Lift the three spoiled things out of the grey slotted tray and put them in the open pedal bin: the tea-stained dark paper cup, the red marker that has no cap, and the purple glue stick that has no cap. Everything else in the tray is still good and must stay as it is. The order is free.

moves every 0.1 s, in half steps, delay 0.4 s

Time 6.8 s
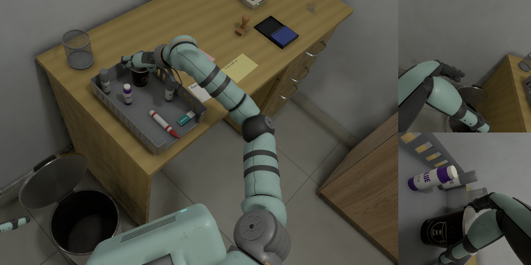C558 R481686421487590542401486500077t513495604i518583605m503584605e567676369 L434645294542558570590468471081t513510603i518411604m503411605e408642195

hold
Rt500506500i500497500m500497500
Ri500497500m500496500
hold
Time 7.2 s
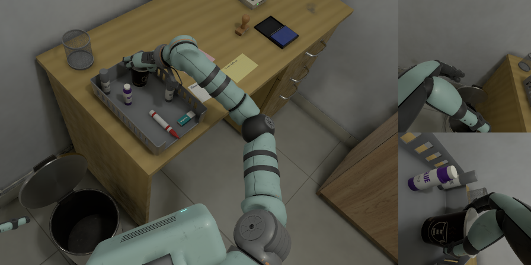C558 R481686421487590542401486500057t513504604i518572606m503574605e567676369 L434645294542558570590468471081t513510603i518411604m503411605e408642195

Rt500506500i500497500
hold
R503486496
R503470496
R503446492
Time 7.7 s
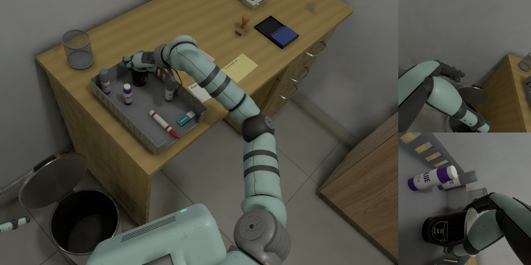C558 R481686421487590542401486500055t513505604i518572605m503574605e567676369 L434645294542558570590468471081t513510603i518411604m503411605e408642195

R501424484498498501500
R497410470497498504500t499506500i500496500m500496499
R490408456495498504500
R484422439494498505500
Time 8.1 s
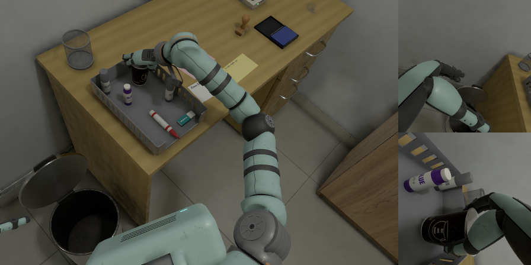C558 R481682420487590542401486500054t513506604i518572605m503574605e567675369 L434645294542558570590468471081t513510603i518411604m503411605e408642195

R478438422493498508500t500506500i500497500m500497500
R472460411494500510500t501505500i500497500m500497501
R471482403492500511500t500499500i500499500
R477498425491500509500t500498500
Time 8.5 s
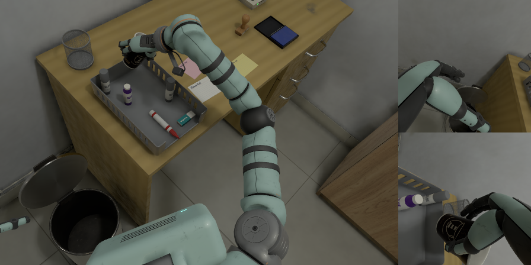C558 R479663413484590540401483499048t512509604i518569605m503571605e564667370 L434645294542558570590468471081t513510603i518411604m503411605e408642195

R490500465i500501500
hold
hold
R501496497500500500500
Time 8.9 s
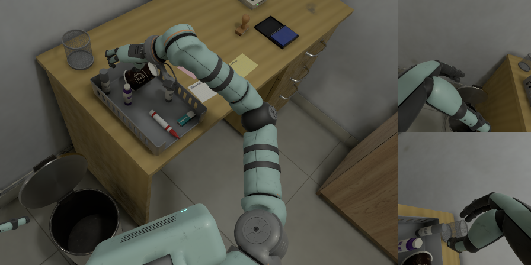C558 R473656394478591535403476500042t513513605i518567605m503568605e564663370 L434646294542558570590468471081t513510603i518411604m503411605e408642195

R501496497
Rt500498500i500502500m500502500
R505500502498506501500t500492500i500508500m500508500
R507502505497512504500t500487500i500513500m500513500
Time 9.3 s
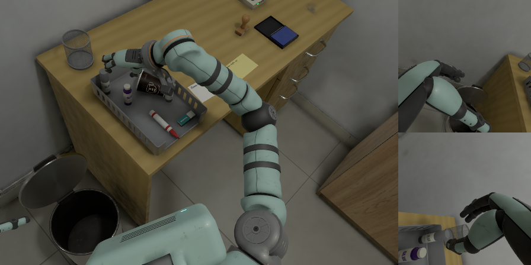C558 R472657392477591534403475500044t513511605i518567605m503567606e564664370 L434646294542558570590468471081t513510603i518411604m503411605e408642195

R511504508497518504500t500487500i500513500m500513500
R513506509495526504500
R514508511494532505500
R513508514492532506500
